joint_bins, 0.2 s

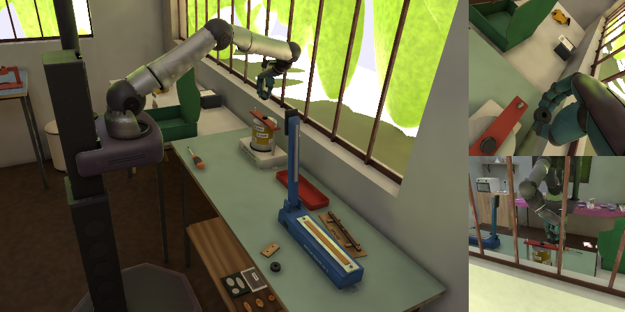R joints -4 61 9 45 30 77 -99, 666 190 255, 0 0 -100, -17 98 0, 21, tips 16 27 124, 23 63 125, 6 63 125, -10 43 56, -22 42 51. Torso joints 775. Base. Camera -115 -1079 803, 39 77 -50, 90 -44 3

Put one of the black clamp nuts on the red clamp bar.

127 121 130 149 129 113 123 16 128 128 128 128 128 128 128 128 128 128 128 128 128 128 128 128 128 128 128
